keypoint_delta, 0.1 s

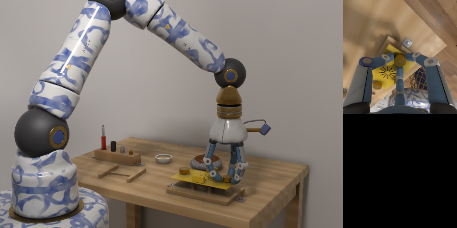R 136 397 1129, 0 100 0, -43 0 -90, 30, tips 0 -24 146, 20 12 146, -19 11 146. Base. Camera 454, 0 21 98, 100 1 0

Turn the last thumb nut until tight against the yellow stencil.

R500499500474501509526501491t500499500i502501500m498501500 B500500500
